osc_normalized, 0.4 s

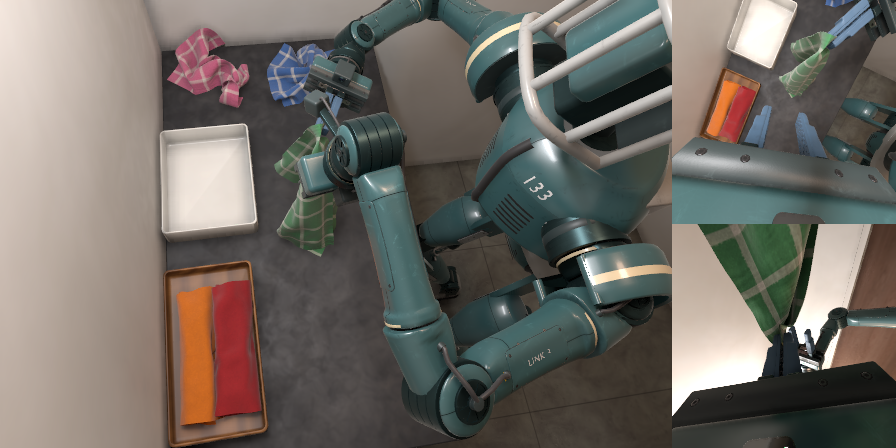R 409 -141 325, 42 91 5, -88 42 -23, 2. L 431 6 386, 16 -30 -94, -97 -20 -10, 35. Camera 511 372 1063, -12 -40 -91, -99 15 6

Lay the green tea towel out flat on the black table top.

[0.037, -0.074, 0.085, -0.225, -0.108, 0.021, 0.98, 0.003, -0.004, -0.068, -0.071, -0.015, 0.013, 0.31]
